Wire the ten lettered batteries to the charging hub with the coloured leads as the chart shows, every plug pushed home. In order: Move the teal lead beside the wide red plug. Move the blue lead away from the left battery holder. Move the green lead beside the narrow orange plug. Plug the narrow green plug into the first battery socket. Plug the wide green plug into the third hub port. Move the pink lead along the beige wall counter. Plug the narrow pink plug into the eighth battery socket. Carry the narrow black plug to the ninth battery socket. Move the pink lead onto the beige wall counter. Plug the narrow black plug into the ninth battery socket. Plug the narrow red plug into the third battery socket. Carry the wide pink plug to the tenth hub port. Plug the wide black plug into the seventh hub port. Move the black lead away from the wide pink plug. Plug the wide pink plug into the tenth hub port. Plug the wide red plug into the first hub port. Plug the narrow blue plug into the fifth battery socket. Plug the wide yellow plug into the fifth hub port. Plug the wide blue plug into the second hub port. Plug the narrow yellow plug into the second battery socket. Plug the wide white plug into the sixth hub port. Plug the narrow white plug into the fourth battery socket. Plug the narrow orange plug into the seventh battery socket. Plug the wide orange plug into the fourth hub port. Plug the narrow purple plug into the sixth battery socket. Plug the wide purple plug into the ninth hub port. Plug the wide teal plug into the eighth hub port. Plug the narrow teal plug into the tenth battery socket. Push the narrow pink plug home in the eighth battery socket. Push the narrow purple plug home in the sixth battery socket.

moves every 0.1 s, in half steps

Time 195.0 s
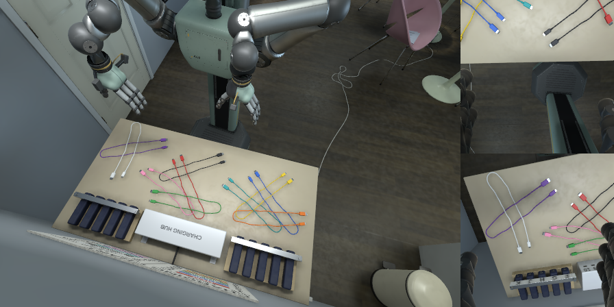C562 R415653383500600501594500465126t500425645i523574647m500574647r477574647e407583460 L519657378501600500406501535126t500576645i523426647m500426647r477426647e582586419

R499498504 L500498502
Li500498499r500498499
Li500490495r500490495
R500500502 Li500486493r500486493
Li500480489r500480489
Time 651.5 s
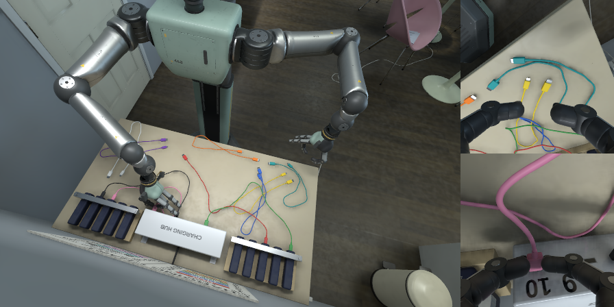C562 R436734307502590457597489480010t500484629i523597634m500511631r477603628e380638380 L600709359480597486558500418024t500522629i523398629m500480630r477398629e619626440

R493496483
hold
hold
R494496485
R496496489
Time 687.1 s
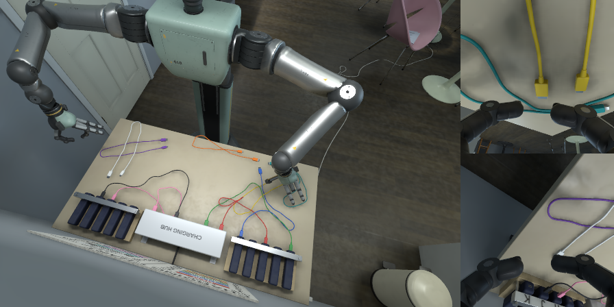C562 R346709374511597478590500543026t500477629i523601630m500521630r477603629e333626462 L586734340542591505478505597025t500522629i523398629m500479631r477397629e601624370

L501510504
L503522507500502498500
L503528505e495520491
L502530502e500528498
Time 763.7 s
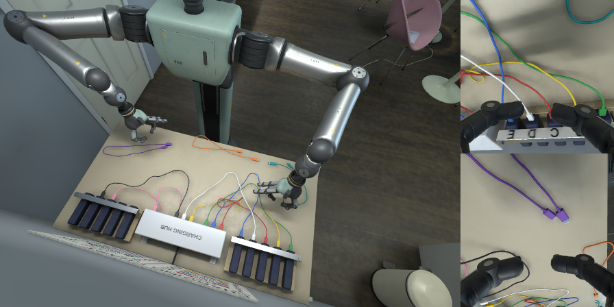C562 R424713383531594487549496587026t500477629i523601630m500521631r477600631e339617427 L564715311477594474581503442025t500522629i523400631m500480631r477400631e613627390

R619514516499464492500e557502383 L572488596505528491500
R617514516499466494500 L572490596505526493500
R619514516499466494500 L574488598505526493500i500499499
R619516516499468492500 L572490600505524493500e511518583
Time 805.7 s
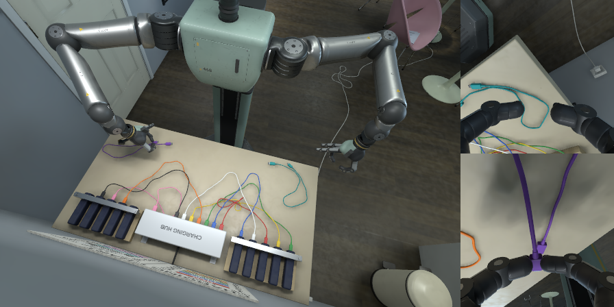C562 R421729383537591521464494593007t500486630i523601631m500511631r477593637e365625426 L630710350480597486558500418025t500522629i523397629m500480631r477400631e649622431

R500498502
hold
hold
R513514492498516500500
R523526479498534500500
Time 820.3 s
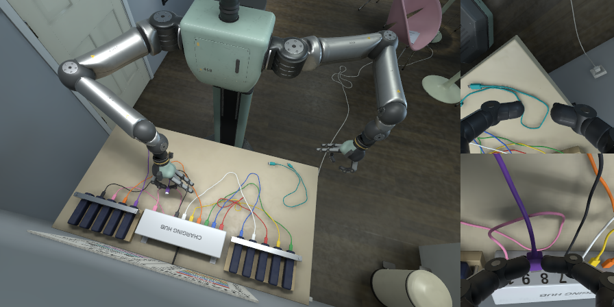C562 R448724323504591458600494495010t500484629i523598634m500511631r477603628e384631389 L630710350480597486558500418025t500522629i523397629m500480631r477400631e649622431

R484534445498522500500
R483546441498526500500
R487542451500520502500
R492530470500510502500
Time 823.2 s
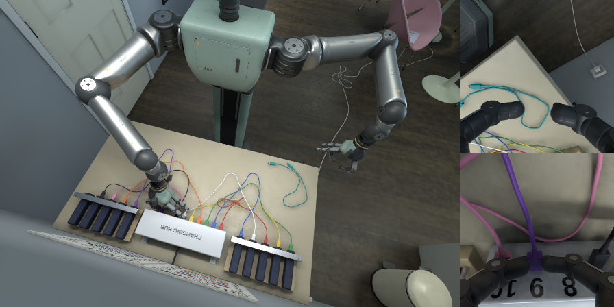C562 R443734304494593463598499481010t500484629i523600632m500511631r477603628e398637377 L630709350480597486558500418025t500522629i523397629m500480631r477400631e649622431

R498496498t500498500i500504496m500506500 L470468508500508502500e496474501
R498498500t500493501m500512500 L437490515499520504500
R496496499t500492500m500514499 L410522522499532508500
R498484502t500492500m500509500r500501499 L396538529498542512500
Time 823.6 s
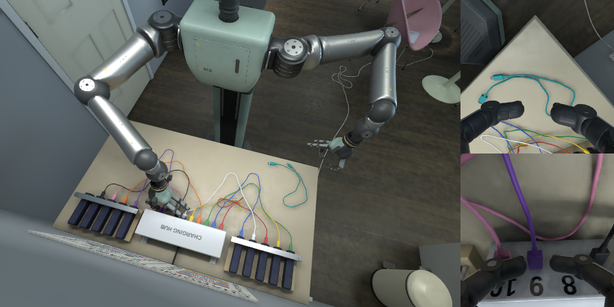C562 R443734304494592462598499481025t500479629i523603628m500521630r477603629e397637378 L615710353474596490542502409025t500522629i523397629m500480631r477400631e648618430

R498468502i500501499m500502500 L394538528498548512500e507512469
R499452504t500499500m500498501 L392538528500552512500e510518451
R498442510t500501500i500499501 L392538528502552514500
R491440517500500500500t500502500r500499500 L395542526502548512500
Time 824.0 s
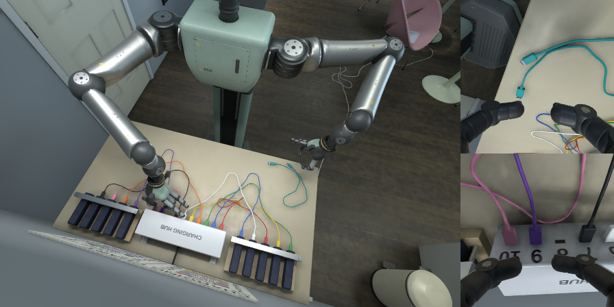C562 R443723305494592461598498480027t500476629i523604628m500521631r477603629e396632379 L591719360463593503504505400025t500522629i523397629m500480631r477400631e650621420

R478444525500496500500m500499500 L397546527502544510500
R446460550504488499500r500501499 L409548524503534509500
R415476576506480499500r500502498e419476579 L424552521503524507500
R399484588506474499500r500502498 L449548516501514504500
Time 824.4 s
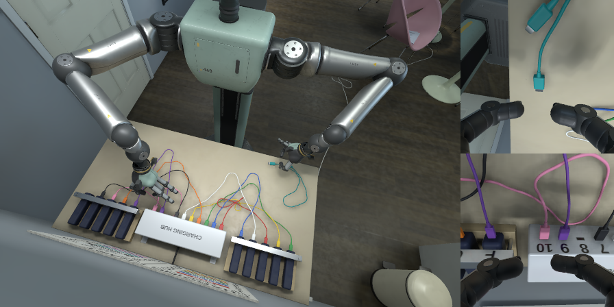C562 R430715317498593463600499491026t500477629i523603629m500521631r477600632e383626390 L573730365460590514480507402025t500522629i523397629m500480631r477400631e649626401

R399488590508470499500r500504497 L474540510
R403490588510466502500 L491522505
R404490586510466502500 L500506502
R402490586508466501500r500501499e457492611
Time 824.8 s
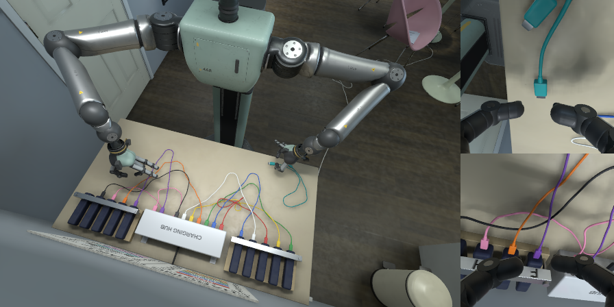C562 R409713336506595470599499516025t500477629i523603629m500520631r477603629e368625416 L572734365459590514479506402025t500522629i523397629m500480631r477400631e648628397

R401490588508466503500
R402490586508468503500
R406490585508472503500
R413490578506480503500
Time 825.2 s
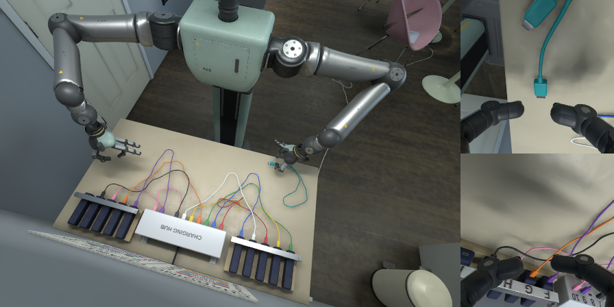C562 R388711355510597476593500538025t500477629i523603629m500520631r477602629e363625439 L571734365459590514479506402025t500522629i523397629m500480631r477400631e648628396

R422490571504486503500
R441492554502492500500
R458494538
R479498521
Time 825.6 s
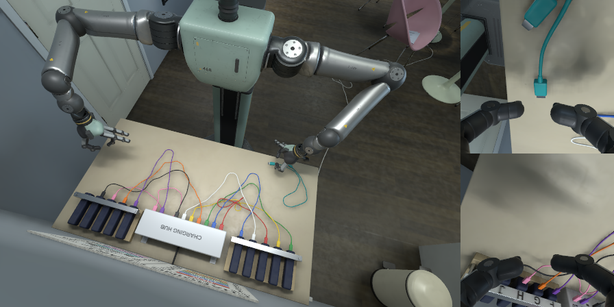C562 R376710366511597477591499542025t500477629i523603629m500520631r477602629e362626453 L571734365459590514479506402025t500522629i523397629m500480631r477400631e648628396

R493498507
R500498502502500502500
hold
hold
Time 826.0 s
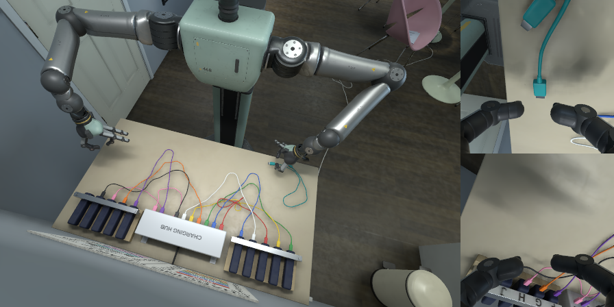C562 R376710366510597478591500542025t500477629i523603629m500520631r477602629e362627454 L571734365459590514479506402025t500522629i523397629m500480631r477400631e648628396

hold
hold
L497510504
L495524505500502498500
L497530504
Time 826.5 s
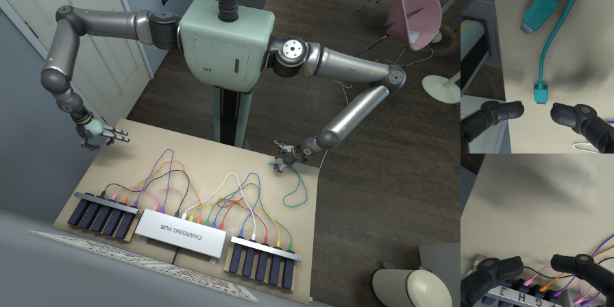C562 R376710366510597478591500542025t500477629i523603629m500520631r477602629e362627454 L571737366460591515478507403025t500522629i523397629m500480631r477400631e647629394

L498530502
L500524502
L500514502
hold
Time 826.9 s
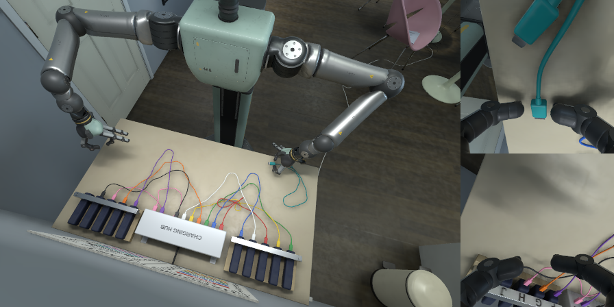C562 R376710366510597478591500542025t500477629i523603629m500520631r477602629e362627454 L571742366460591515478507403025t500522629i523397629m500480631r477400631e646631391

L502500502
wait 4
L502500502
hold
hold
hold
Lt500496500m500504500r500498498
L498498500t500495500m500505500
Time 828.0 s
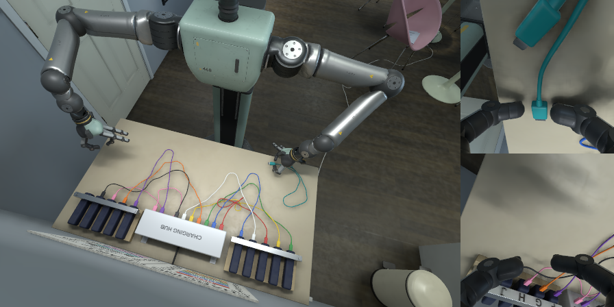C562 R376710366510597478591500542025t500477629i523603629m500520631r477602629e362627454 L571742366460591515479507403022t500521629i523397629m500481631r477400632e646631391

Lm500505500
Lt500496500m500505500
Lt500497500m500505500
Lt500497500m500505500
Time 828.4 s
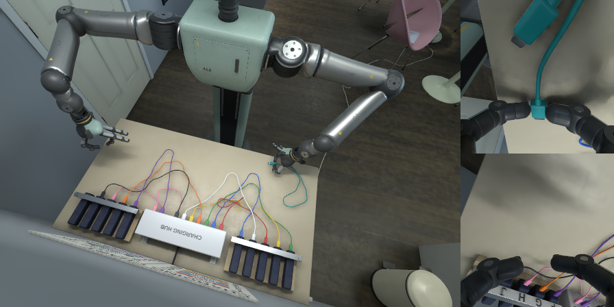C562 R376710366510597478591500542025t500477629i523603629m500520631r477602629e362627454 L570742366460591515479507403012t500516629i523397629m500487631r477401632e646631391

Lt500497500m500503500
Lt500496497i500502502m500509495r500498498
Lt500490493i500506505m500518488r500501501
Lt500485489m500525481r500504503
Lt500485489i500506505r500506505
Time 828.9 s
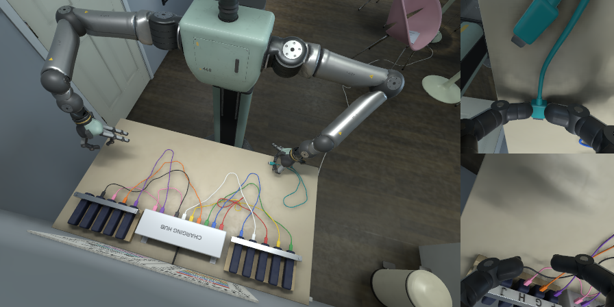C562 R376710366510597478591500542025t500477629i523603629m500520631r477602629e362627454 L570742366460591515479507403010t500516629i523402633m500488631r477402634e646631391

L502500502t500484490i500506505m500524483r500507505
Lt500488492i500506505m500519488r500507505
Lt500491495i500507505m500514492r500507504
Li500506504r500506504
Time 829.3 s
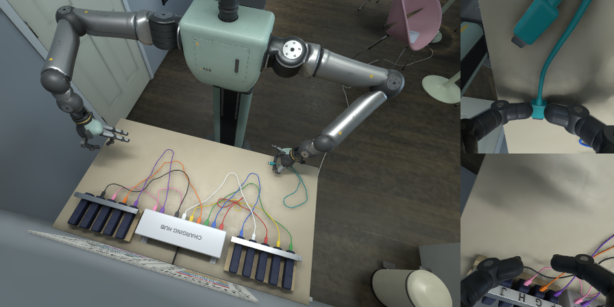C562 R375710366510597478591500542025t500477629i523603629m500520631r477602629e362627454 L570742366460591515479506403010t500516629i523408638m500488631r477410639e646631391

Lt500490494m500516491r500505503
L500498502t500488493i500503502m500518489r500505503
L500496502t500487491i500503502m500521486r500503501
Lt500487492i500503502m500520487r500502501
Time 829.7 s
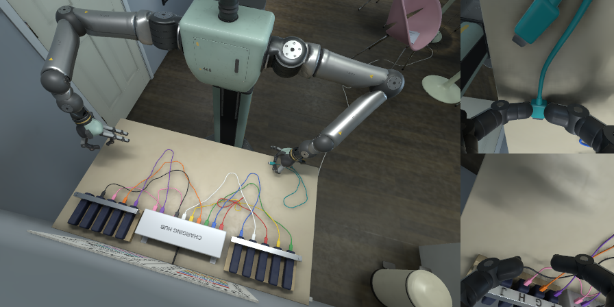C562 R376710366510597478591500542025t500477629i523603629m500520631r477602629e362627454 L570742366460591515479507403010t500516629i523413641m500488631r477416643e646631391

L502496502t500491494m500515491r500503501
L502496502m500514492r500504502
L500496500i500500499
Li500499499r500503501
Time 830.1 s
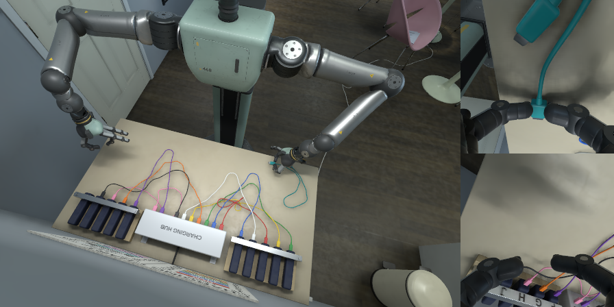C562 R376710366510597478591500542025t500477629i523603629m500520631r477602629e362627454 L571741366460591515479507403010t500516629i523415642m500488631r477420644e647631391

Li500500499
Li500504502r500502500
hold
Li500505503
hold
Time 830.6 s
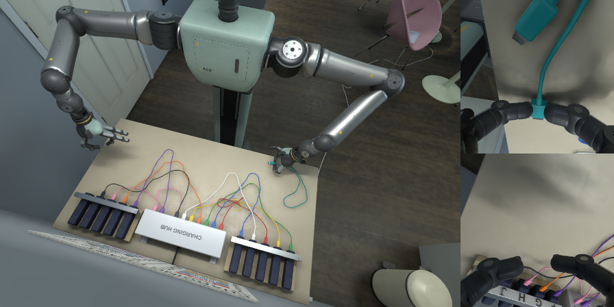C562 R376710366510597478591500542025t500477629i523603629m500520631r477602629e362627454 L570741365460591515479507403010t500516629i523419644m500488631r477423645e647631391

Li500493496r500494497
Li500485490r500485492
Li500484489r500483490
Li500484489r500483489
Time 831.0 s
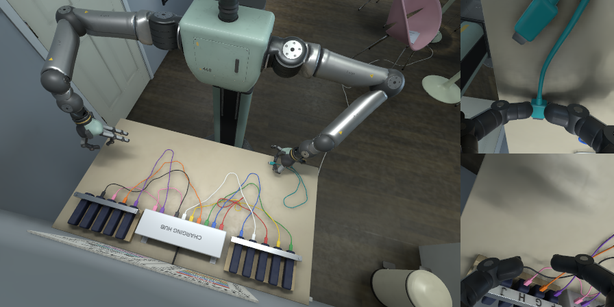C562 R376710366510597478591500542025t500477629i523603629m500520631r477602629e362627454 L570741365460591515479507403010t500516629i523408637m500488631r477411639e647631391

Li500488491r500487491
Lr500491493
Lr500494495
hold
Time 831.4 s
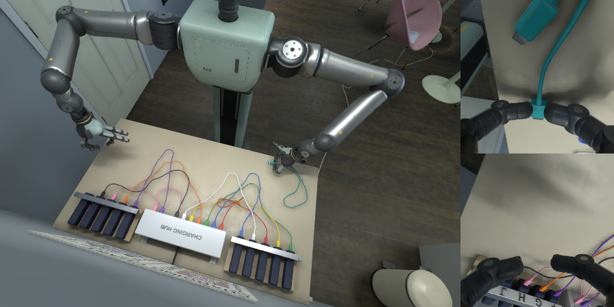C562 R376710366510597478591500542025t500477629i523603629m500520631r477602629e362627454 L570741365460591515479507403010t500516629i523396628m500488631r477398630e647631391

hold
hold
L487478492500494500500
L471458479500486500500
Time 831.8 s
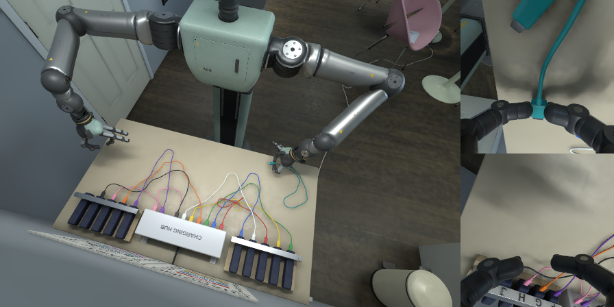C562 R376710366510597478591500542025t500477629i523603629m500520631r477602629e362627454 L568738364460591514482507402010t500516629i523396628m500488631r477397628e647630391

L456458473500480500500
L441468475500476502500
L431476473500474502500
L425478472500474502500
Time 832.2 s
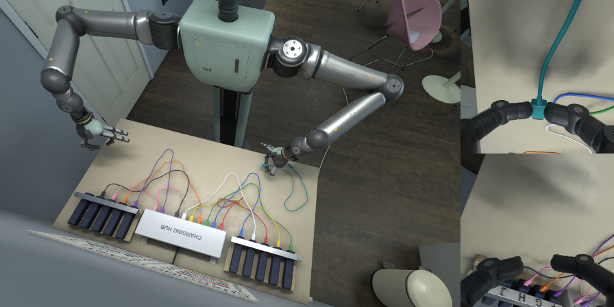C562 R375710366510597478591500542025t500477629i523603629m500520631r477602629e362627454 L555732358458591506500507400010t500516629i523396628m500488631r477397628e645632386

L421478472500472500500
L417480471500468500500e467518428
L411480474500468502500e456518420
L409480476500468502500e444520415
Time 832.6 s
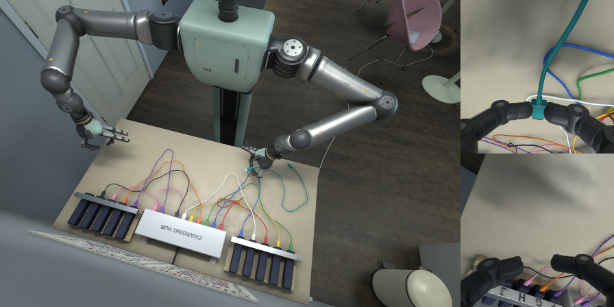C562 R375710366510597478591500542025t500477629i523603629m500520631r477602629e362626454 L537728351458591496523507403010t500516629i523396628m500488631r477397628e637636371

L402482477500466502500e430524406
L400482478500466500500e414524400
L402482479500468500500e402516402
L402484481500468502500e388512410
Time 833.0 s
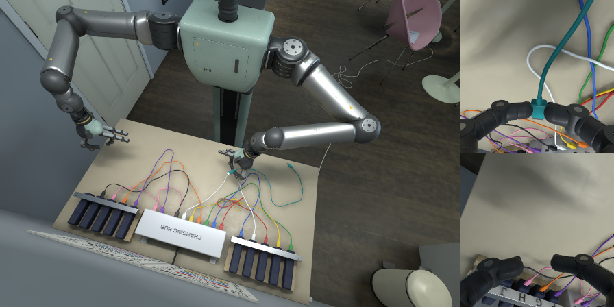C562 R375710366510597478591500542025t500477629i523603629m500520631r477602629e362627454 L515724346460591486546506411010t500516629i523396628m500488631r477397628e619640350

L398486480500466502500e374508414
L396486478500466500500
L399488474500468500500
L401492471500468500500
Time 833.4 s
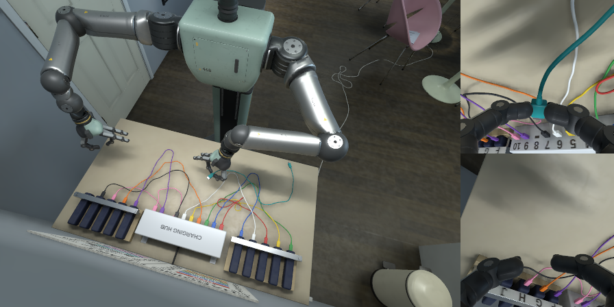C562 R375710366510597478591500542025t500477629i523603629m500520631r477602629e362627454 L492722340465591476566506425010t500516629i523396628m500488631r477397628e589642334

L408496468500468500500
L407498463500468502500
L413500460500472502500e392496491
R504498501 L415502459500472500500
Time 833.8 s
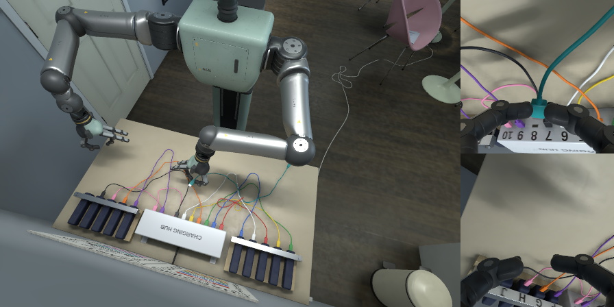C562 R375710366510597478591500542025t500477629i523603629m500520631r477602629e362627454 L472722331471590469582506443010t500516629i523396628m500488631r477397628e563642330

L417502459500472500500
L423504462500474500500
L446508459500482500500
L469516455500486502500
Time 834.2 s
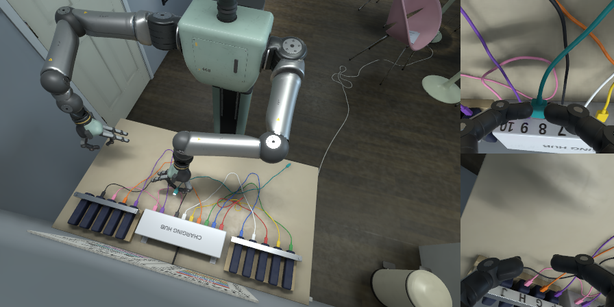C562 R375710366510597478591500542025t500477629i523603629m500520631r477602629e362627454 L457724322478591465590506457010t500516629i523396628m500488631r477397628e544642332

L476530444502482502500
L476542436504480501500
L482540449502484500500
L491532468500492500500
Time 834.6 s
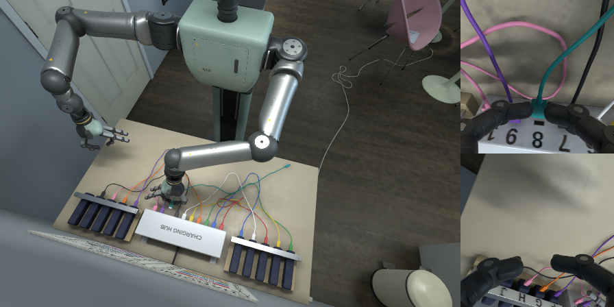C562 R375710366510597478591500542025t500477629i523603629m500520631r477602629e362627454 L452732310482592464595507470010t500516629i523396628m500488631r477397628e537646335

L498514488
hold
L504498503
hold
